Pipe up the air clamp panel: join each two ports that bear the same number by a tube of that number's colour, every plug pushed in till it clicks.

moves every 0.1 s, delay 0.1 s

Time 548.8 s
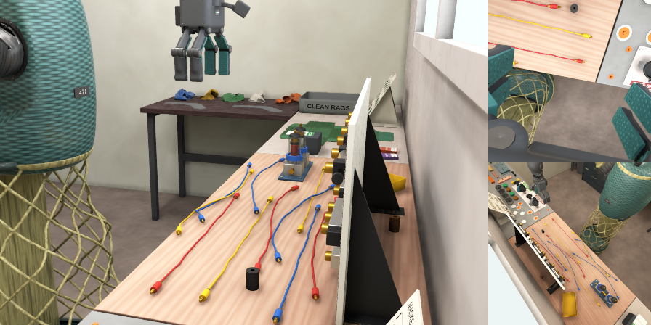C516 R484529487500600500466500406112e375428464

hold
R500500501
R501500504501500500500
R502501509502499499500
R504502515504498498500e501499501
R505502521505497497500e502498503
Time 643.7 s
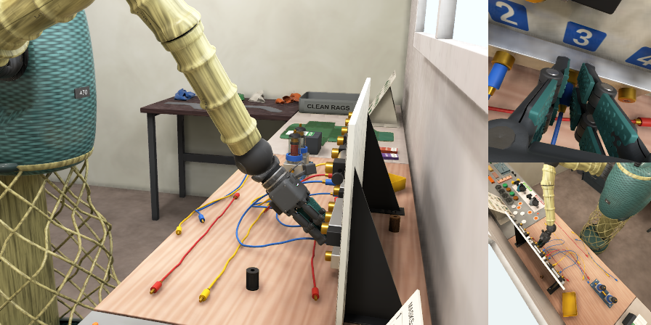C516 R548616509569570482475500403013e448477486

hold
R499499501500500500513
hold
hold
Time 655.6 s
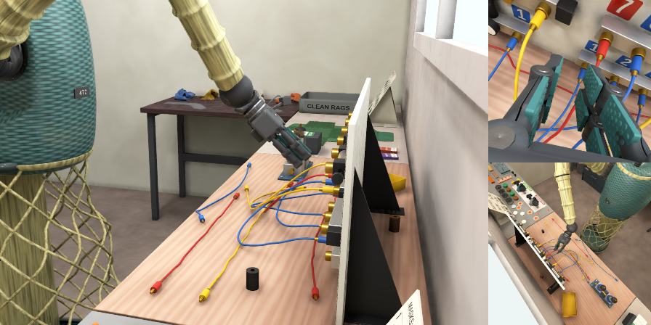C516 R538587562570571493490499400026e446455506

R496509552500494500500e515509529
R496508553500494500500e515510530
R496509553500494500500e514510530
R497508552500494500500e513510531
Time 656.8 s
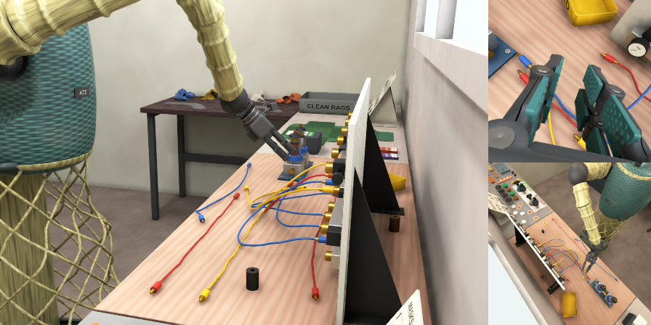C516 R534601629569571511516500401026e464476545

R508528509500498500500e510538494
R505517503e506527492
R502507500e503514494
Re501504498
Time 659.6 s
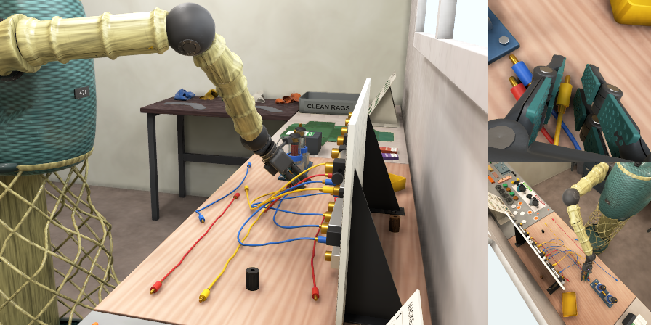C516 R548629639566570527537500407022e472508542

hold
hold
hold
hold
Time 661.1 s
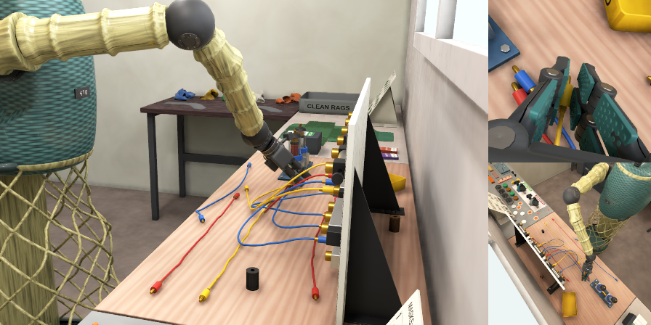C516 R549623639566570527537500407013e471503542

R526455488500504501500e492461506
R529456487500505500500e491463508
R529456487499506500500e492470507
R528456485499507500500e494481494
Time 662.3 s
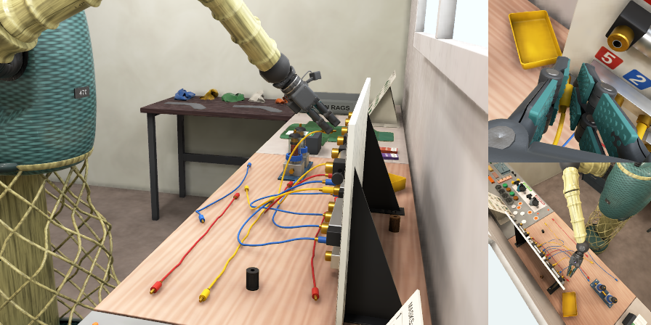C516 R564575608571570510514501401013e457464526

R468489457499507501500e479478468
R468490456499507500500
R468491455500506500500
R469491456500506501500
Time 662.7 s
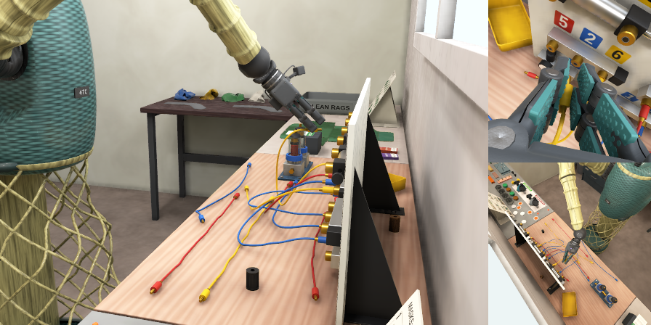C516 R548569586572570502503500400013e447454511

R469490456500506501500e473485468
R468490456499506500500e472487466
R468490455499507500500e471487468
R469490455500507501500e469486470
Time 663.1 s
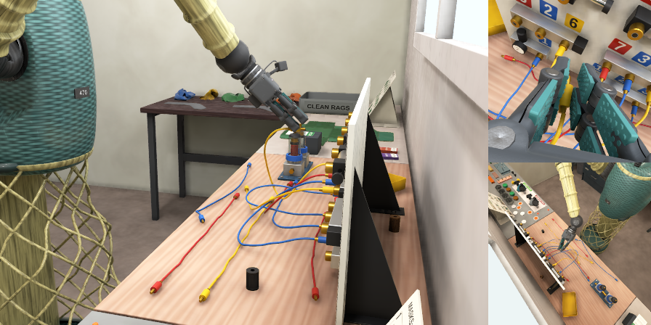C516 R536565569572570497495501400013e435448496

R470491456500506501500e468487470
R473491454499506500500e468490471
R484493451499507500500e471494473
R498496452500507501500e478498478
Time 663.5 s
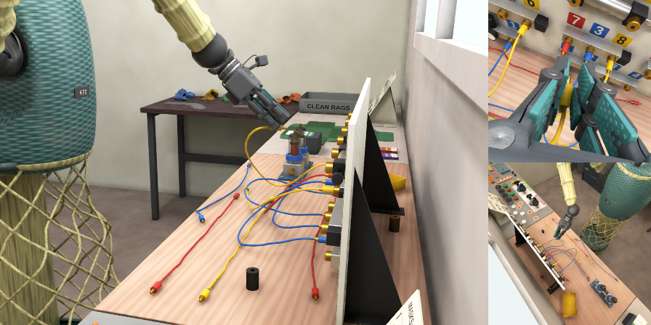C516 R521560546571570489485500401013e421442482

R522501462500506501500e497504492
R541506474499506500500e516510507
R548509484499505500500e524512513
R545507489500503500500e523512513
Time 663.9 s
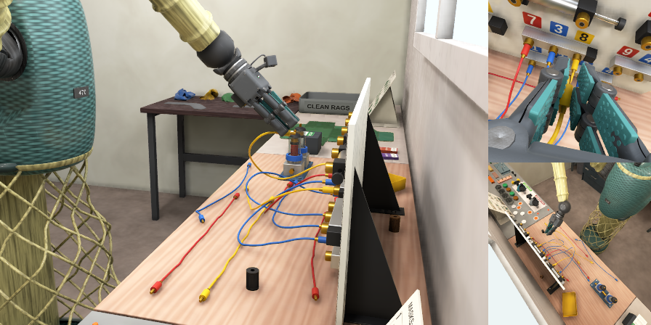C516 R529560529569570483475500403013e419444477

R533503491e517510509
R522501494e510507505
R511501498e506505502
hold
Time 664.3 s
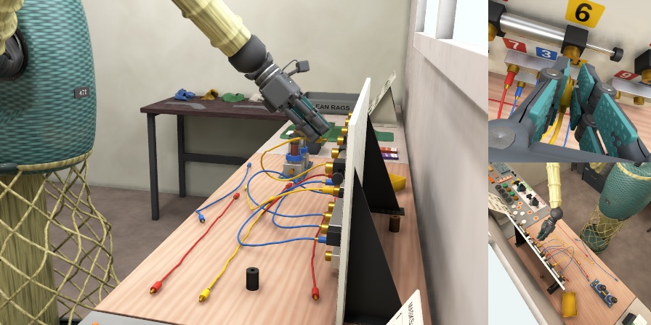C516 R544562524568570481473500404013e426448482

R500499502
hold
R500499500
hold
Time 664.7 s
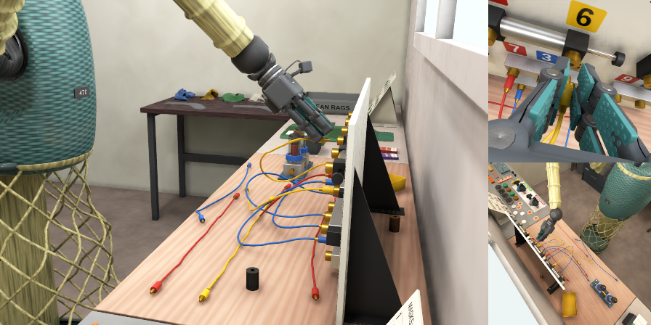C516 R545562525569570481473500404013e427449482

R500500500
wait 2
R502500500
R504499500
R504499500
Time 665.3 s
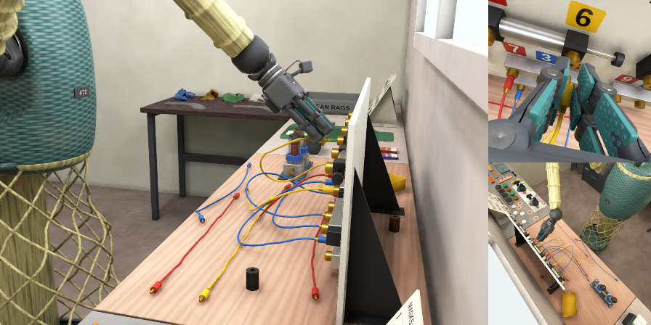C516 R546562525569570481473500404013e427449482

R504499499499500499500
R505499499
R507499498
R507500498
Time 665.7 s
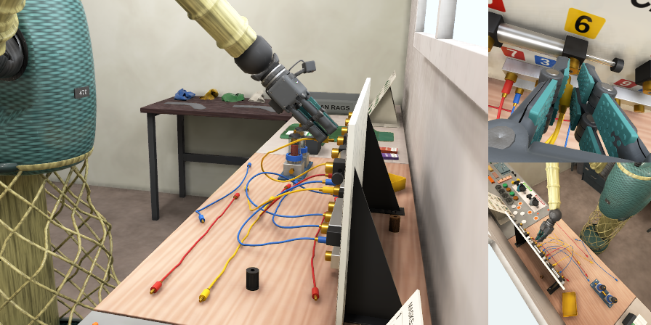C516 R548561524569569480473500404013e428449483

R507500499
R507499498
R510499497
R513499497
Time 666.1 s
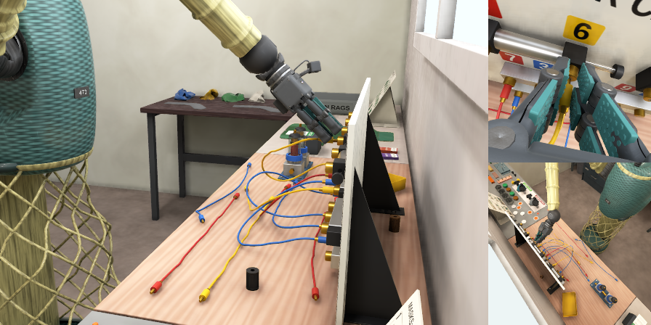C516 R550562524569570481473500404013e429449484

R514499496
R516499495
R519500494
R519500495
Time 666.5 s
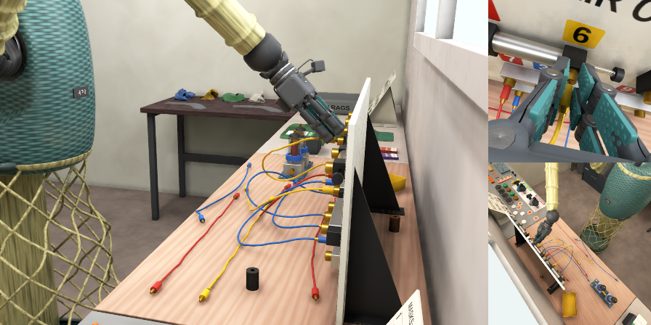C516 R551561523567572481473500404013e430449486

R519500495
hold
hold
R519500495e505511495
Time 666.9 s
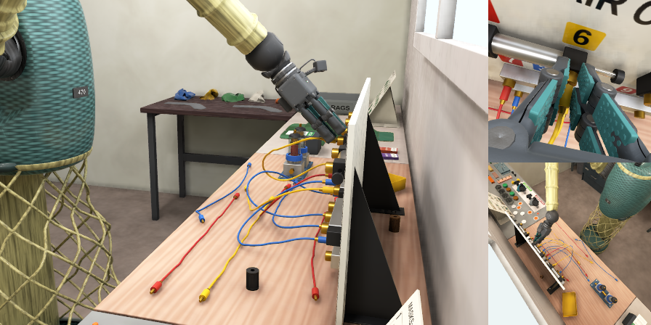C516 R552561523566572481473500404013e430449486

R521500494
hold
hold
hold
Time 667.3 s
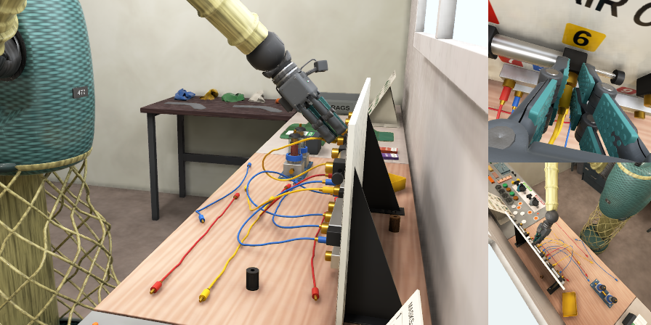C516 R553561523566573481473500404013e431450486

R517500495
R516500495
R511500497
R505500498
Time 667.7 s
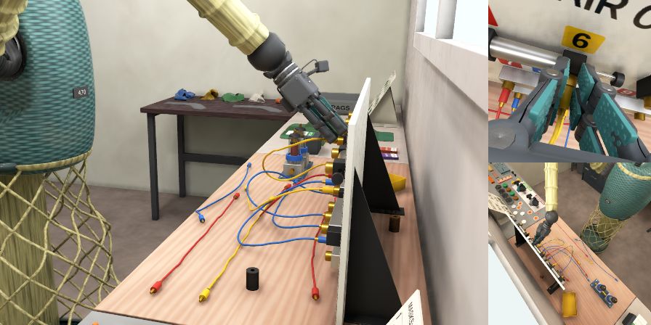C516 R553561523566572481473500404013e431450486

R501501499
R498501500
R498501501
hold
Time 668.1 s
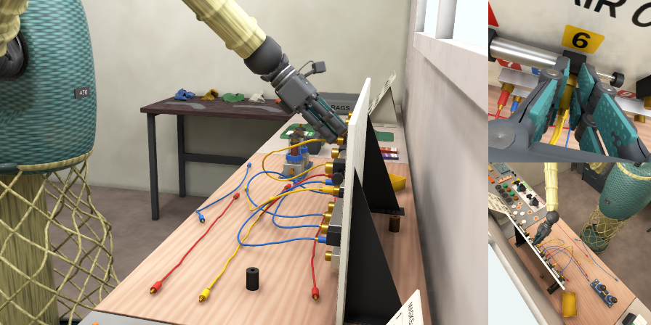C516 R553562523570569481473500404013e430450484

hold
R500499500500500500500
hold
hold
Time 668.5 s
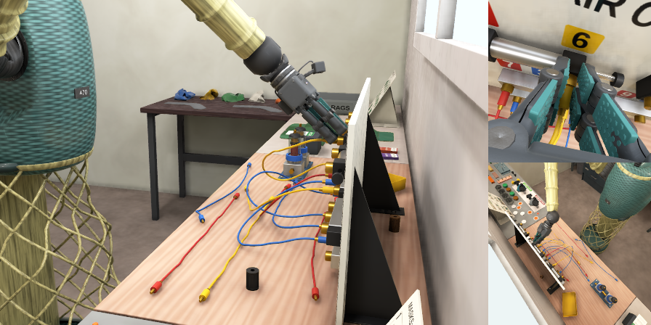C516 R553562523570569481473500404013e430451484

R499499500
R500500500
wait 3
R500500500500500500513
hold
hold
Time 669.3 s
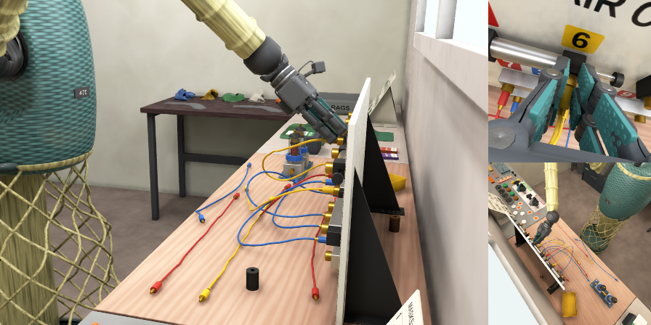C516 R553562523570569481473500404013e430451484

hold
R497497501
R489490504500501501500
R482484508500500501500
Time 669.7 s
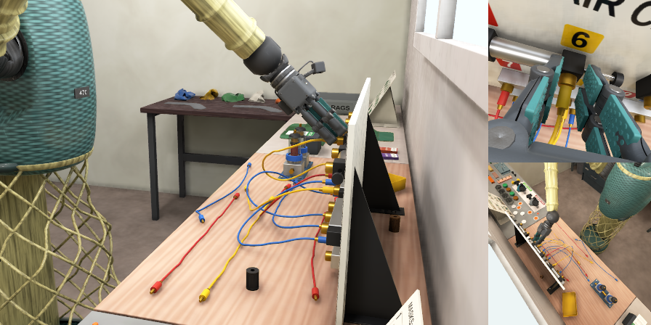C516 R552561523570569481473500404026e429450484

R478482516500498500500
R480487525500495500500
R488501536500489500500e500499502
R497514545500485501500e511510503
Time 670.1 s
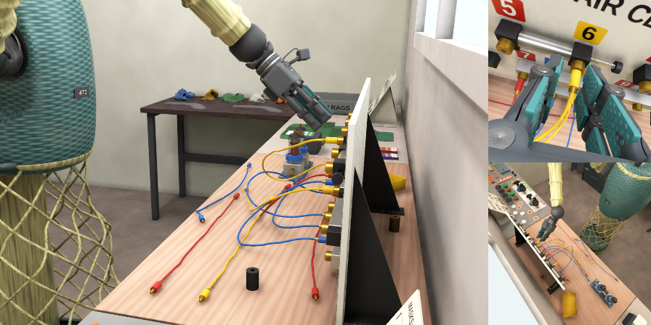C516 R545555528570569482475500403026e424443485

R501520548500483501500
R501520548500482500500
R499520550500482500500
R500520549500482500500e520518507
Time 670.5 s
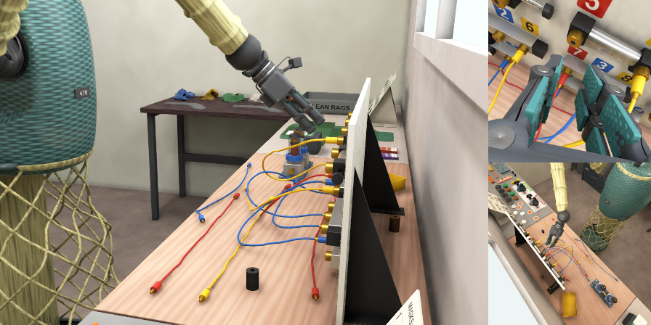C516 R543562550571570500501500400026e430448487

R501521549501482500500
R501521548501483500500
R500520548500483500500
R500520549500482500500e520519516
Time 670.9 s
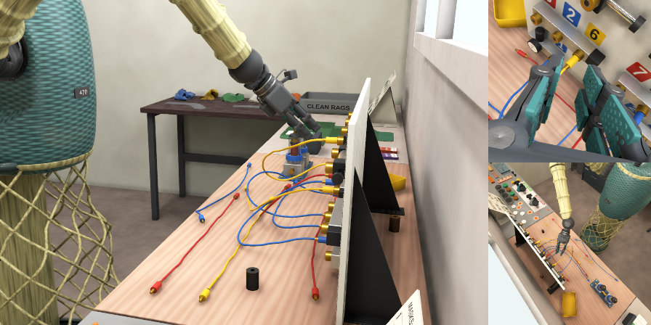C516 R543571572569570519527500404026e439455493

R500520549500482500500e520520516
R500521548501482500500
R501519548501482500500
R500520549500483500500
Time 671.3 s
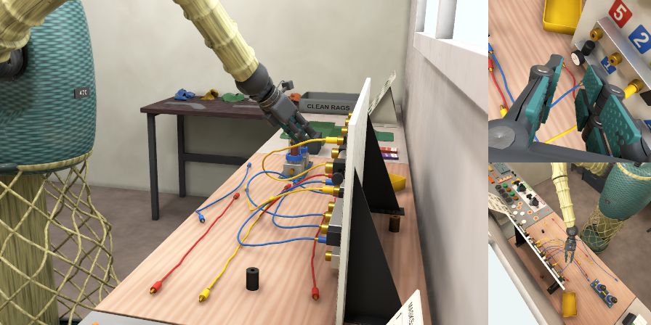C516 R543579591562570534548500413026e448463502

R500520549500483500500
R500520548500483500500
R501521547500483500500
R501523546500483500500
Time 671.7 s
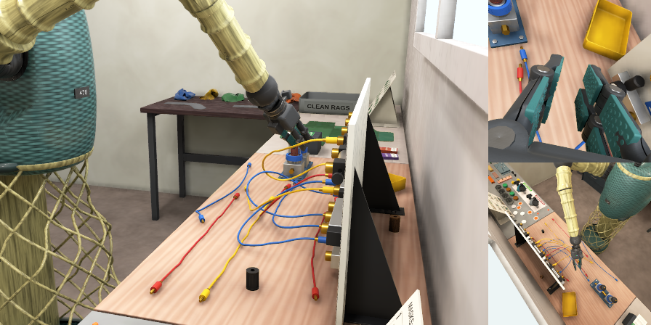C516 R543588612551571549570500428026e457468517

R501526544500483500500
R502529541500483500500
R503533534500485500500e515531532
R503533526500489500500e513532526
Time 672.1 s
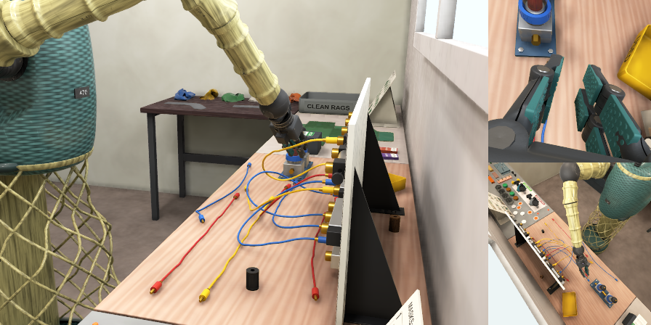C516 R544601634534571562588500452026e464478534

R503528517500494499500e509528515
R502521508e506521507
R501510502
hold
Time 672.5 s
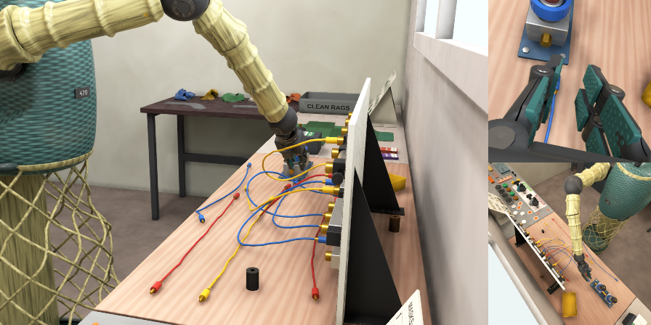C516 R545613643527571565593500462026e468490543

hold
hold
R500502502500499500500
R500510511501496500500
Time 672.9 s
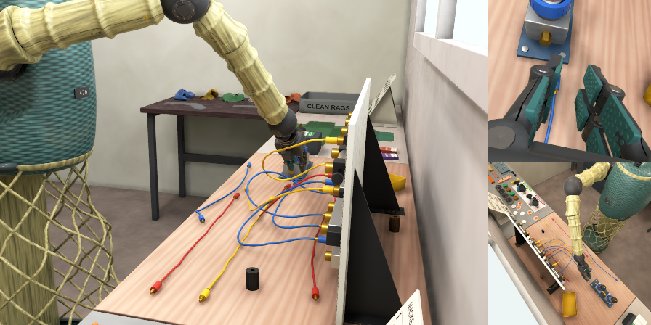C516 R545614643527571565592500462026e469491543

R500520520501493501500
R500526520500492501500
R500527515500493500500
R500522507
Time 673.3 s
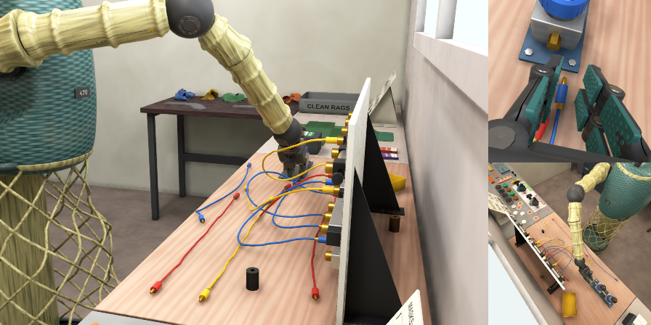C516 R545622650520571568596501471026e470499549

R500515502
R500507500
R499503501
hold
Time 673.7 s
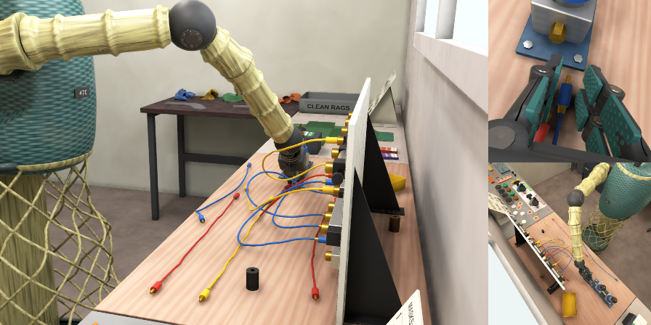C516 R545629651518570569596501473026e471506551

R499501500500500500474
hold
hold
R499501501
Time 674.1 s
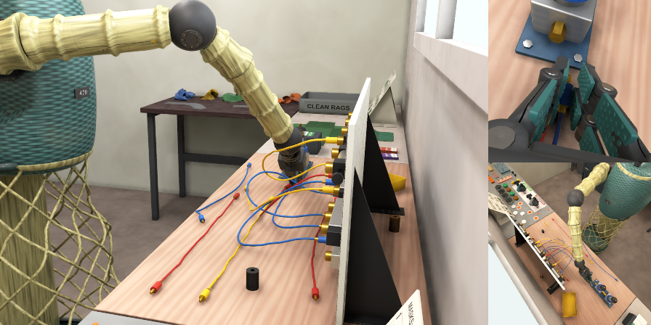C516 R545629651519570569596500473013e471506551

hold
hold
R499489500
R498476498500501500500
R498467491500505500500
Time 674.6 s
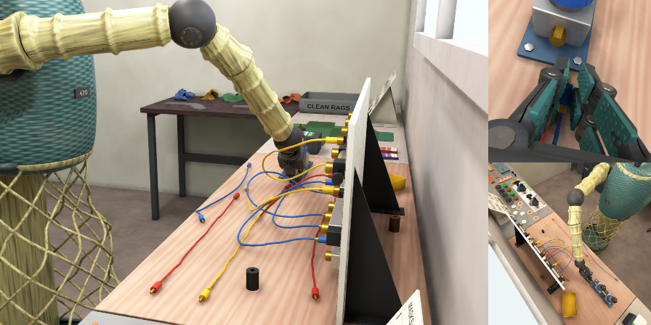C516 R545626651519570569596500473013e471505550

R496466485500510500500
R496470481500515500500
R495475480500517501500
R495478479500517501500
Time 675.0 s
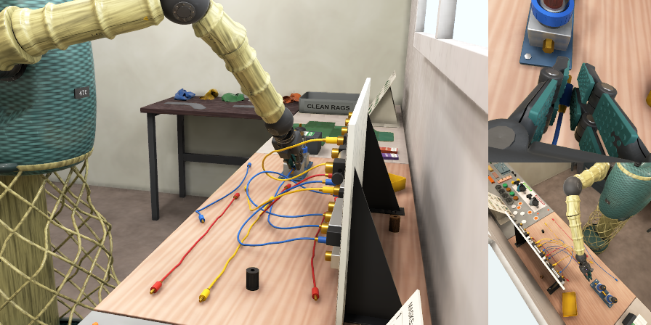C516 R544613645529570565591500459013e469491542

R495479478500518500500
R495480477500518500500e493491467
R495481476500517500500e493494468
R496482476500517500500e493495472
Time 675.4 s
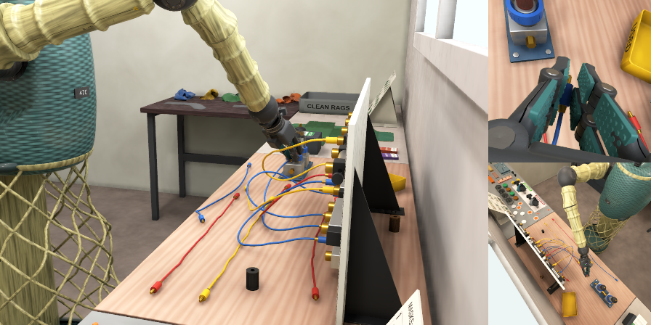C516 R542604636545570555577500436013e465484529

R498483475500518500500e493494477
R500484474500518500500e493493481
R501484474500518500500e494493486
R503485474500518500500e494492489
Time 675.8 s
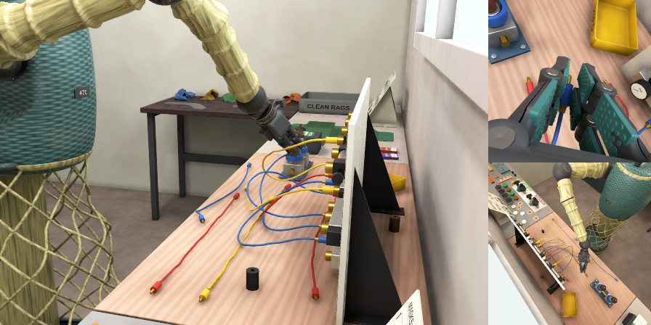C516 R541595623560570539554501416013e462481518

R505486474499518500500e495492492
R506488473499518500500e495491495
R507489473500518500500e496491497
R509490473500518500500e497492499
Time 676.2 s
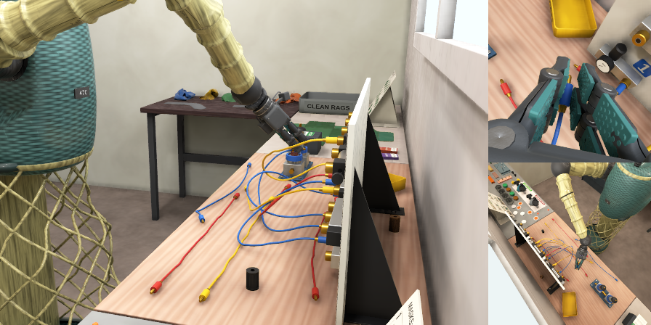C516 R543589611568570521529500404013e459478513

R511490473499518500500e498493501
R512492473499518500500
R513493473500518500500
R515497474500518500500
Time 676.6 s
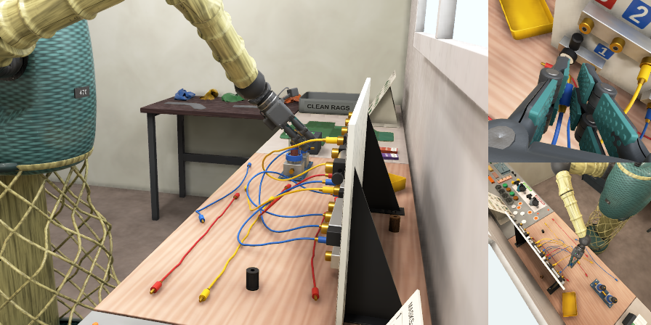C516 R547586600571570504505500400013e458475513

R517503477500517500500
R522510483499515500500
R526515489499512500500
R523510494500507500500e508517509
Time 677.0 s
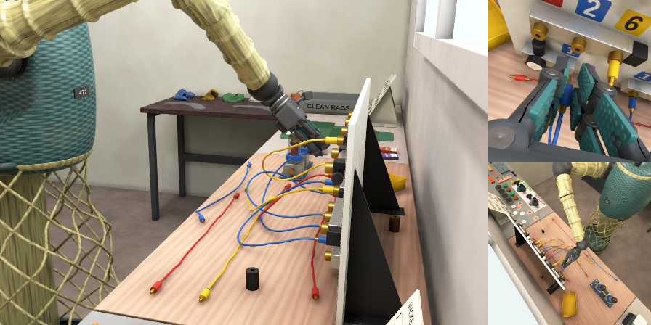C516 R555587590569571486480500402013e460477516

R517504496
R509499497
R503499499
hold
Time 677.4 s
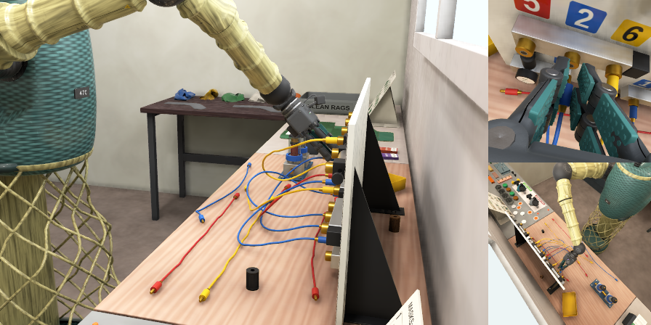C516 R563590587568571482474500404013e463482519

hold
R501499500
R503499500
R504499500
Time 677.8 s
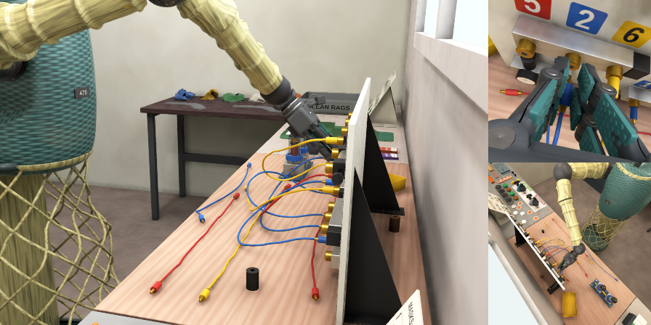C516 R563590588568571482474500403013e463482519

R504500500
R505499499
R506499498
R507500498
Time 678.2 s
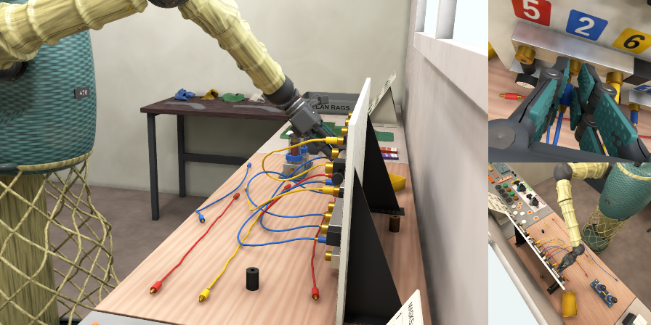C516 R565589587568571482474500403013e463483519

R507500498
R508500498
R510500497
R512500497
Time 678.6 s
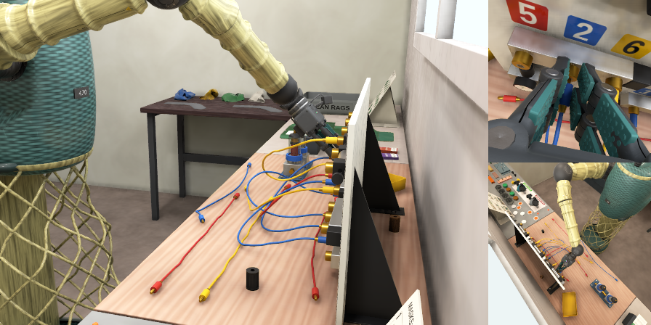C516 R567589587568571482474500404013e463483520

R513500497
R516500496
R518500495
hold
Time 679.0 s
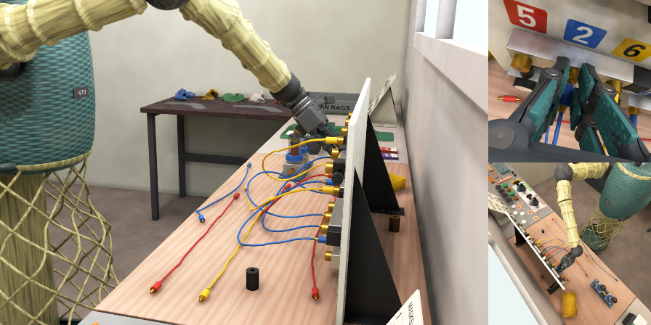C516 R568589587566573482474500403013e463484520

hold
hold
hold
R518501495
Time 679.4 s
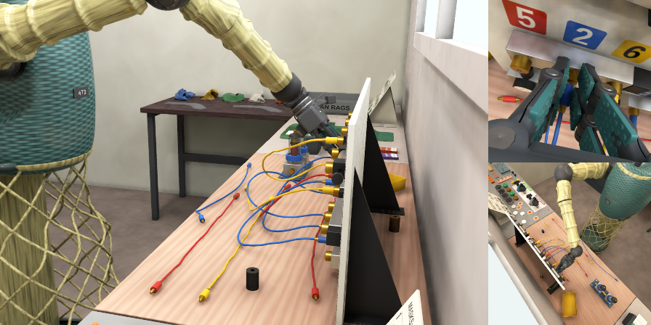C516 R569589586565573482474500403013e464484520

R520501495
hold
hold
hold
R512501497
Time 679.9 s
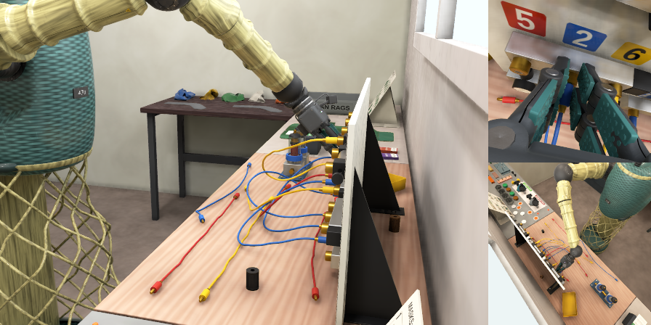C516 R569589586565574482474500403013e464485521

R506501498
R501501499
R499501500
R498500500
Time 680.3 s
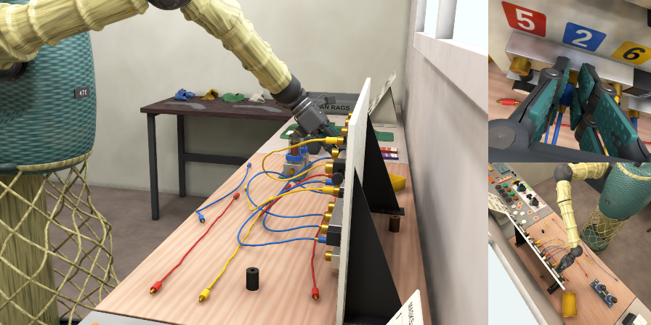C516 R569589586568571482474500403013e463484520

hold
hold
R499500501500500500513
hold
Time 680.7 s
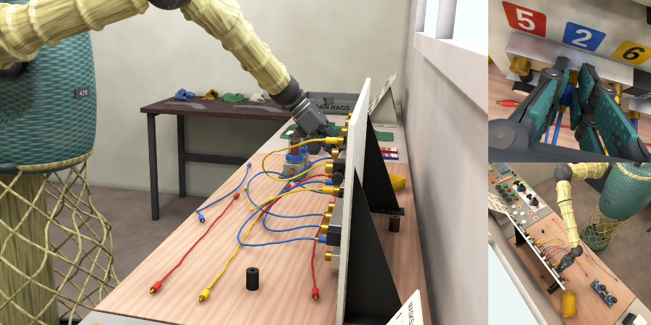C516 R569590586569570482474501403013e463484520

hold
R499500500
R495495501
R487486503e495489494
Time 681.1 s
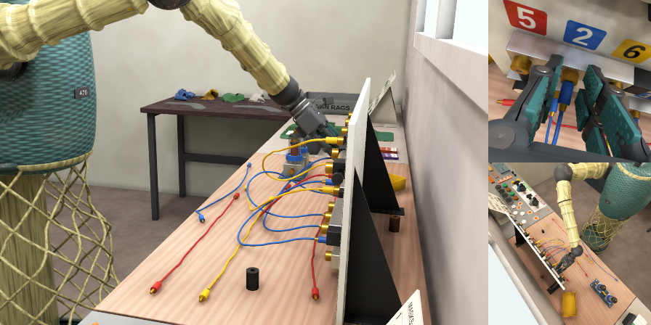C516 R569590586569571482474501403026e463484520

R478480507500498500500e492482492
R471480510500494500500e489478489
R469486511499490500500e489481486
R471496512500486501500
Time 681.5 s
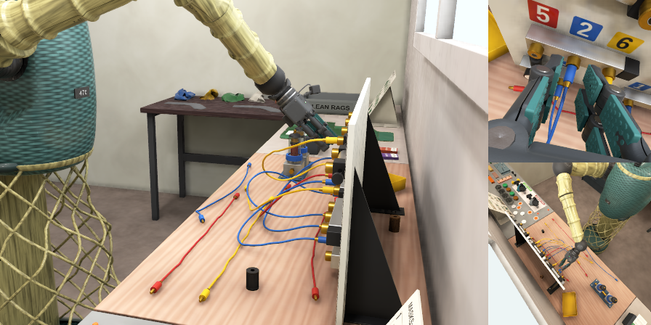C516 R558582590570570486480500402026e460476517

R474504513500483501500
R474507513500482500500
R473506513500481500500
R473506513500481500500e493501481
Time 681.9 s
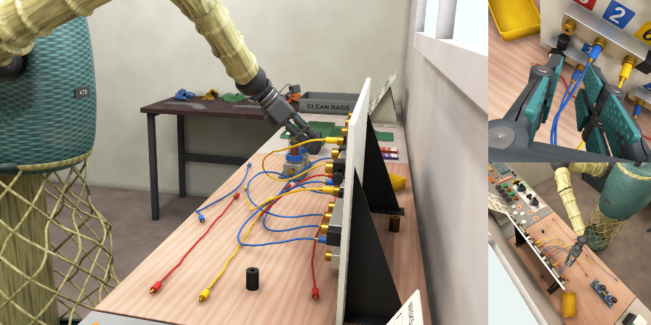C516 R546583595571570504506500400026e456473510

R474507512500482500500e494504481
R474507513500482501500e495504483
R474507513500482501500e495502485
R474507513501482500500
